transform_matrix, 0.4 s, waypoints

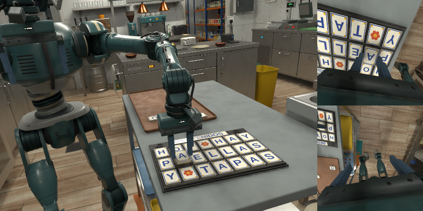R 412 -61 302, 0 0 -100, 0 -100 0, 110. L 602 216 43, -1 1 -100, -40 -92 0, 39. Base. Camera 1047 -122 404, -79 50 -36, 56 82 -9
right matrix: 1.000 0.000 0.000 0.412 0.000 -1.000 0.000 -0.061 0.000 0.000 -1.000 0.302; gripper: 0.110
left matrix: 0.918 -0.396 -0.009 0.602 -0.396 -0.918 0.008 0.216 -0.011 -0.004 -1.000 0.043; gripper: 0.039
base: 0.000 0.000 0.000

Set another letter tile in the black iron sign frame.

left matrix: 0.922 -0.388 -0.009 0.599 -0.388 -0.922 0.008 0.217 -0.011 -0.004 -1.000 0.034; gripper: 0.029
